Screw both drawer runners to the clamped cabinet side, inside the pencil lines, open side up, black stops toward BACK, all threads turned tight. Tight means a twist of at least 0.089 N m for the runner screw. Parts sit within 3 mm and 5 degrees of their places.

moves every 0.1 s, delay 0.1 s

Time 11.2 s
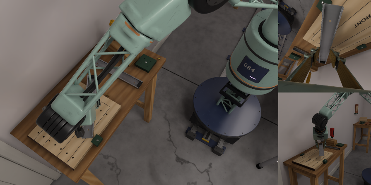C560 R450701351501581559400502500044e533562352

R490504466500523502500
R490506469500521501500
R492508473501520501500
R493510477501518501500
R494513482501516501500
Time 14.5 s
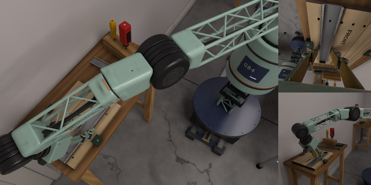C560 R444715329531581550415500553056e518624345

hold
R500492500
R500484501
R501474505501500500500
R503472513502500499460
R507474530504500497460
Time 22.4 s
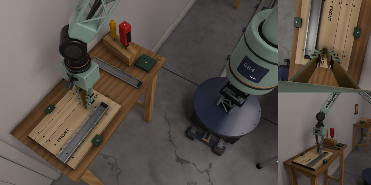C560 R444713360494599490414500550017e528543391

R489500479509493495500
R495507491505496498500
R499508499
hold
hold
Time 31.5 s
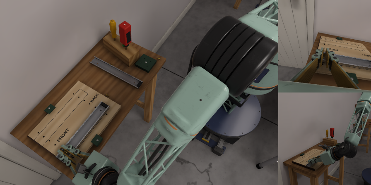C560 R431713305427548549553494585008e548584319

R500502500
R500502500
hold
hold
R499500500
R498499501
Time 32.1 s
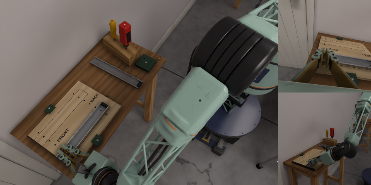C560 R431714305427548549553494585008e548585318

R498496501
R499493501499500500500
R499487501498500498500
R499483505496501495500
R499482516490503488500
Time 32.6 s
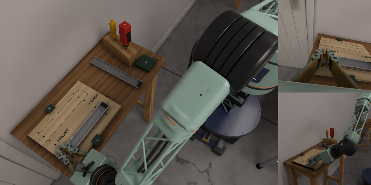C560 R430710305427549548553495585008e548582320

R500485528484505481500
R499488535481505478500
R499495534481505477500
R498500532482505478500
R498502531482505479500
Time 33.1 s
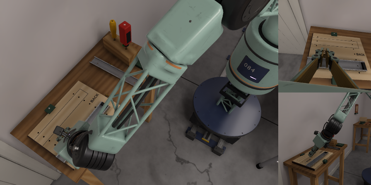C560 R430705320451579536558499581008e543560339

R498504531482505480500
R498507530483504480500
R498510529483504480500
R499515527482504479500
R499519524482504480500
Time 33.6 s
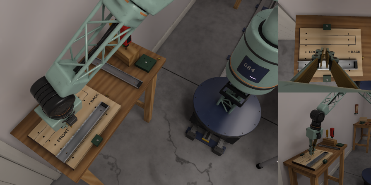C560 R429708335483597514564500576008e531556362

R498520515487503486500
R499517506493502493500
R501512500497501497500
R500509501499500499500
R500504500
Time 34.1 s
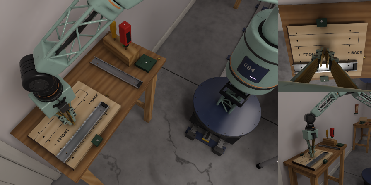C560 R428716340500600500567500574008e520565375

R500502499
hold
R500501500500500500509
hold
hold
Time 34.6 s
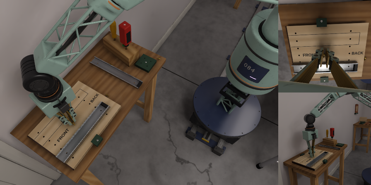C560 R428717340500600500567500574008e519566375

hold
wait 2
R500491500500501500500
R501481500500502500500
R501470501500504500500
R501471501500505500500
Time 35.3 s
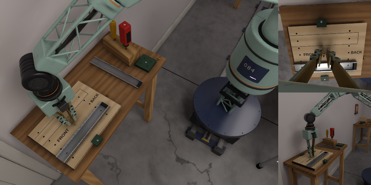C560 R428713340500600500568500573017e521564375

R501487501500504500500
R501503500
R501510500
R500505500
R500499500
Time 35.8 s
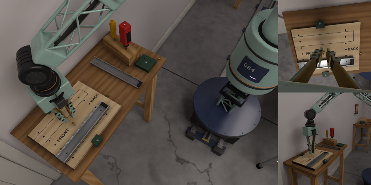C560 R429708340500600500572500570017e522560376

hold
hold
hold
R499507499500497500500
R498515499500495500500
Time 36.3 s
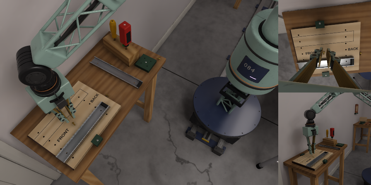C560 R429708340500600500572500570017e522560376

R499520499
R500519500
R500513500500500500500
R500507500
R500502500
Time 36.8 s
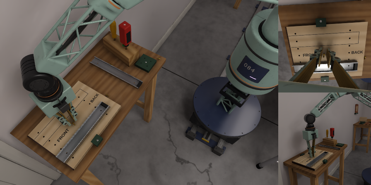C560 R428717340500600500569500573017e520566375

hold
hold
hold
R500501500500500500491
hold
hold
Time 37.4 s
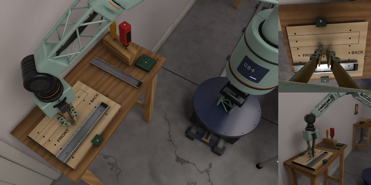C560 R428717340500600500569500573016e520566375

hold
hold
R500500500500500500497
hold
hold
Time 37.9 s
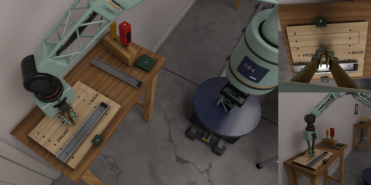C560 R429717340500600500569500573008e520566375

R500491500
R500482498501499502500
R500472487507497509500
R500469473513495516500
R500472462517494520500
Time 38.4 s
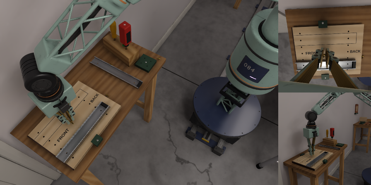C560 R428709337493600505567502575008e523561373

R499478460518493520500
R499486458517493520500
R499491456517494520500
R499496457516494520500
R499506462515495519500
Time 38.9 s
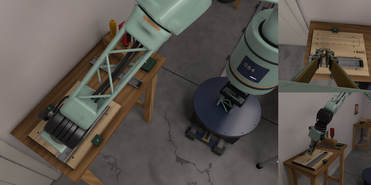C560 R428700317460587527558501582008e539554350

R499513471512495516500
R499517484507497510500
R499514495
R500508500
hold
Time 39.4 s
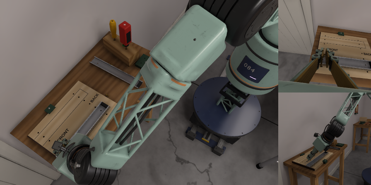C560 R428706307444574536553500585008e544565334

hold
hold
R502505499504500506500
R504510497509500512500
R505514494512499516500
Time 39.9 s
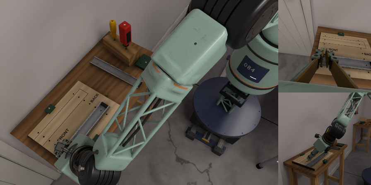C560 R429707307440571538553500585008e545566332

R504512495512499516500
R504509496510500514500
R503508496508500511500
R502504497505500506500
hold
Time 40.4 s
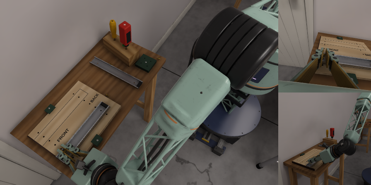C560 R431712305427549547553498585008e548581320

R500499500501500501500
hold
hold
R500501500
R500503500499500501500
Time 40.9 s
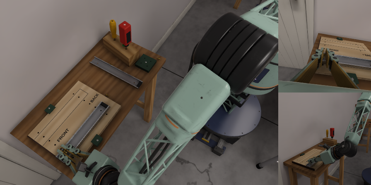C560 R431712305426548547553498585008e548583319

hold
R499502501
hold
R499502501
hold
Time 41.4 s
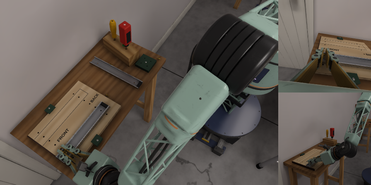C560 R430714305425547547553499585008e548584319

R499502501
R499503501
hold
hold
R500503501
hold
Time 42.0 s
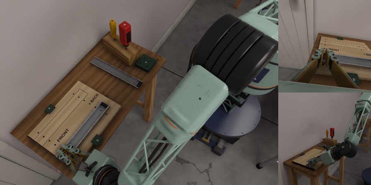C560 R430714305425547547553499585008e548584319

hold
R500502501
R500501500
R501500499
R502500498
R503500498
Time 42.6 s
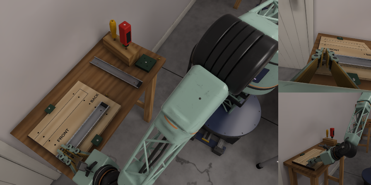C560 R430714305425547547553499585008e548584319

hold
R501500499
hold
R500500500
R499500501
R498501502
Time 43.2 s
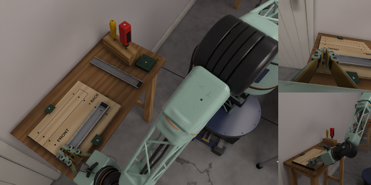C560 R431714304425547547553499585008e548584319

hold
R499502501
R500502500
hold
hold
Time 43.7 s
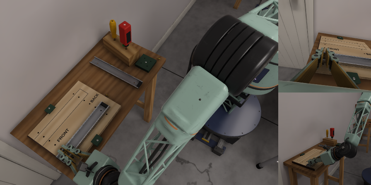C560 R431714305426547547553499585008e548584319

hold
R501500499
R502501499
R502501499
R503501498
hold
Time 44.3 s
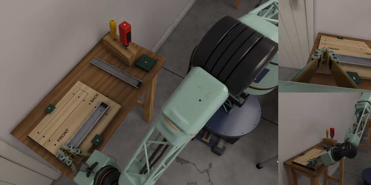C560 R431715305425547547553499585008e548585319

R503500497
R503501498
R502500499
hold
hold
R500500500500500500500
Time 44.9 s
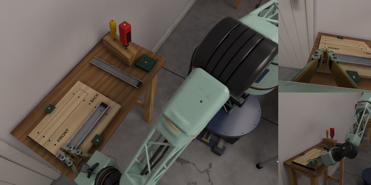C560 R431715304425547547553499585007e548585318

hold
hold
hold
R500500499500500500508
hold
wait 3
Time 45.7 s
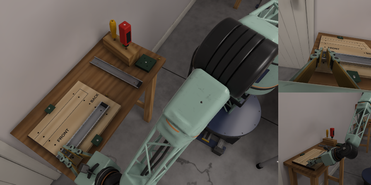C560 R431715304425547547553499585016e548585318

R500500501
hold
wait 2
R504492498500500499500
R508484497499500498539
R514478505496501490500
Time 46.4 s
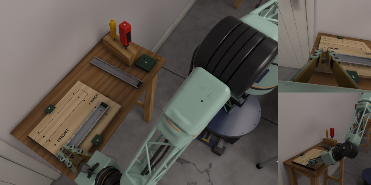C560 R432713304425547547553498585016e549584318

R518479518493502481500
R519480529489502475500
R521484534485501473500
R522489537482500475500
R522489539480500477500
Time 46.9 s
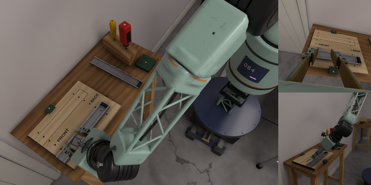C560 R442704315446575538552495585055e550558333

R521490538480500480500
R518491537480500484500
R518493536481500488500
R516494535482500491500
R515494532485501495500
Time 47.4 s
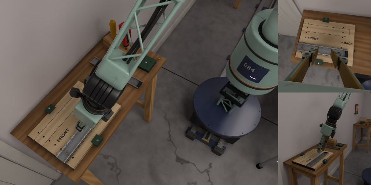C560 R452699334466594509550510586055e548533362

R514495530487501497500
R514496529489502498500
R513496533489502502500
R517496539489503508500
R519495540491504511500
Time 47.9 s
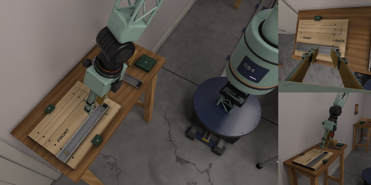C560 R459697350466593489552528581055e549522382

R516497532495503509500
R511499523499503507500
R508499522502503506500
R508498523502503505500
R510499523503502506500
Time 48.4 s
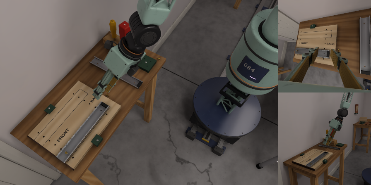C560 R465695365451586485550542575055e552515392

R512500528506503507500
R514499532510504508500
R514499534512504508500
R515501537517504507500
R516502540521504506500
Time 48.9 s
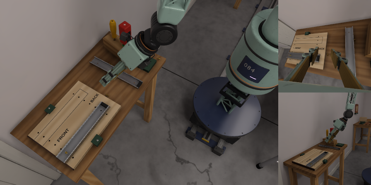C560 R471694380439579497548539578055e554514393

R517503541525504506500
R516506542529505505500
R513511538529505503500
R508517528524505501500
R502520518516504500500
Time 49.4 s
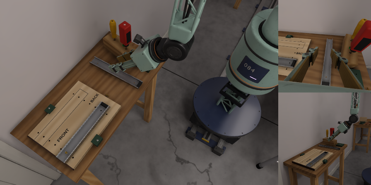C560 R478697401433568531549509587055e550521382

R497519507
R496515502
R497508500
R499503499
hold
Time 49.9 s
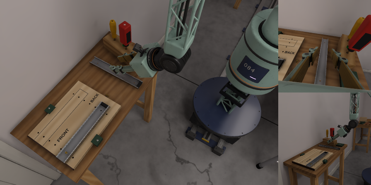C560 R478704404434564540552500585055e542532375

hold
R497510501
R495520503
R493527504
R493524503
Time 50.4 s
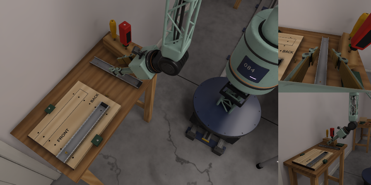C560 R476710405435564540552500585055e539536374

R494520502
R495518503
R496513502
R497510502
R499505501
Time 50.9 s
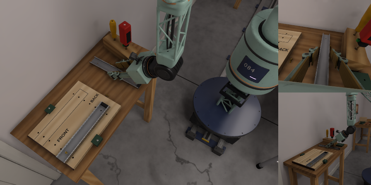C560 R473719406435564540552500585055e532546373

hold
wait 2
R500500500500500500460
R500500500500500500460
R500500500500500500460
hold
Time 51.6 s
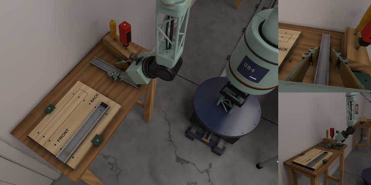C560 R473720406434564540552500585055e531547374

R500500500500500500460
R500500500500500500490
R500500500500500500490
R500500500500500500490
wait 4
R500492500
R499484499500499500500
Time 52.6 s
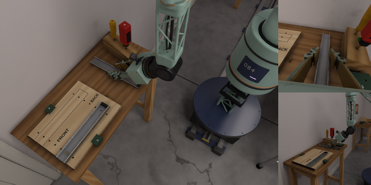C560 R473720406434564540552500585044e531547374

R494475493500494499500
R485472485500486499500
R473474474499477500500
R464478464499471500500
R460485459499468500500
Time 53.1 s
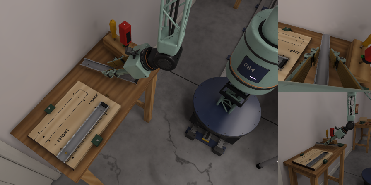C560 R466708399428565525532499595044e536536380

R459488457499467501500
R461491459498467501500
R463494462498469500500
R466495465498471500500
R467497466498472500500
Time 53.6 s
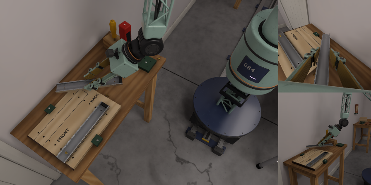C560 R446703378425565486480498598044e535533395

R469499469498474500500
R472500471498476500500
R473500473498477501500
R475501474498479501500
R475503474499480500500
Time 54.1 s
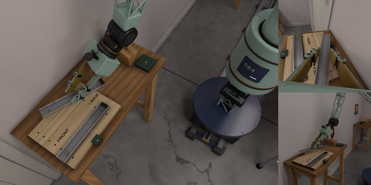C560 R431702362438565456441499581044e528537406

R476505475499480501500
R476508476499480501500
R479513479498482501500
R484517483499485501500
R491518491499492501500
